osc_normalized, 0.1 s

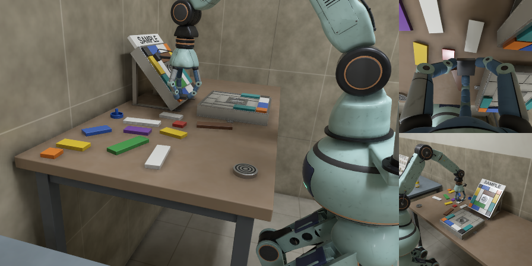R 461 -76 93, 0 0 -100, -42 -91 0, 35, tips 0 -26 146, 25 14 146, -19 12 145. Base. Camera 165 847 328, 23 -91 -36, -96 -26 6

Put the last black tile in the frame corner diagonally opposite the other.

[-0.097, -0.118, 0.000, 0.000, -0.001, -0.031, 0.72, 0.000, 0.000, 0.000, 0.000, 0.000, 0.000, 0.000, 0.000, 0.000, 0.000, 0.000, 0.000]
